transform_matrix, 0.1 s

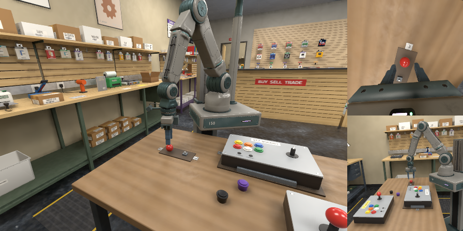R 282 -309 66, 1 0 -100, -97 23 -1, 50. Base. Camera 929 -352 391, -95 10 -31, 11 99 -2
matrix: -0.234 -0.972 0.007 0.282 -0.972 0.234 -0.003 -0.309 0.001 -0.008 -1.000 0.066; gripper: 0.050
base: 0.000 0.000 0.000

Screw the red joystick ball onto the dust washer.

matrix: -0.235 -0.972 0.007 0.282 -0.972 0.235 -0.003 -0.309 0.001 -0.008 -1.000 0.061
